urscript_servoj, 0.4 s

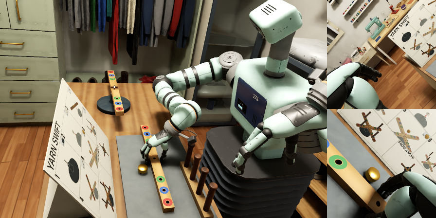R joints 73 24 -67 112 78 -128 136, 442 33 30, 0 0 -100, 100 1 0, 41, tips 13 13 105, 18 65 106, 3 66 105. L joints 71 126 -33 107 144 -92 44, 381 432 371, 0 0 -100, -100 0 0, 81, tips 13 10 103, 18 -89 104, 3 -90 105. Torso joints 220. Base. Camera 647 684 626, -27 -83 -50, -96 24 13
servoj([1.2801, 0.4150, -1.1691, 1.9553, 1.3568, -2.2331, 2.3730]) # right
rq_move(127) # right
set_thumb([0.013, 0.013, 0.105]) # right
set_index([0.018, 0.065, 0.106]) # right
set_middle([0.003, 0.066, 0.105]) # right
servoj([1.2400, 2.1948, -0.5717, 1.8740, 2.5059, -1.6012, 0.7705]) # left
rq_move(0) # left
set_thumb([0.013, 0.010, 0.103]) # left
set_index([0.018, -0.089, 0.104]) # left
set_middle([0.003, -0.090, 0.105]) # left
set_torso([0.220])
set_base([0.000, 0.000, 0.0000])

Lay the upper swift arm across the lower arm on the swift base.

servoj([1.2810, 0.4142, -1.1683, 1.9548, 1.3563, -2.2319, 2.3722]) # right
rq_move(156) # right
set_thumb([0.013, 0.019, 0.105]) # right
set_index([0.018, 0.059, 0.106]) # right
set_middle([0.003, 0.061, 0.105]) # right
servoj([1.2405, 2.1951, -0.5735, 1.8732, 2.5061, -1.6003, 0.7689]) # left
set_base([0.000, 0.000, 0.0002])
